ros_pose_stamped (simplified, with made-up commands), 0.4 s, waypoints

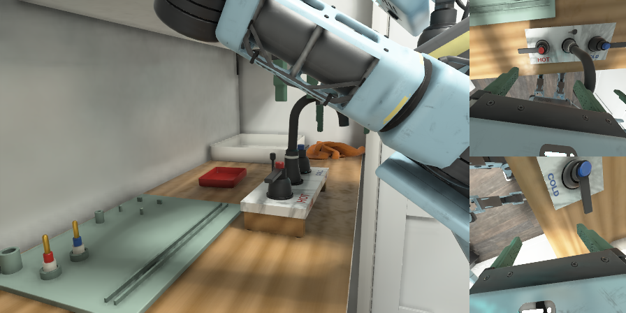R 351 -177 169, 0 -1 -100, 100 6 0, 110. L 356 90 269, 0 0 -100, -6 -100 0, 110. Base. Camera 73 685 287, 58 -79 -21, -81 -59 -3
right_pose: {position: {x: 0.3513, y: -0.1768, z: 0.1695}, orientation: {x: 0.686, y: 0.728, z: -0.003, w: 0.001}}
right_gripper: {position: 0.1100}
left_pose: {position: {x: 0.3559, y: 0.0899, z: 0.2692}, orientation: {x: 0.999, y: -0.032, z: -0.001, w: 0.001}}
left_gripper: {position: 0.1100}
base: {forward: 0.0000, left: 0.0000, turn_left: 0.000}

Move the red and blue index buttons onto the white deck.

right_pose: {position: {x: 0.3511, y: -0.1771, z: 0.1695}, orientation: {x: 0.685, y: 0.728, z: -0.003, w: 0.001}}
left_pose: {position: {x: 0.3569, y: 0.0856, z: 0.2693}, orientation: {x: 0.998, y: -0.069, z: 0.000, w: 0.000}}
base: {forward: 0.0057, left: -0.0197, turn_left: 0.067}
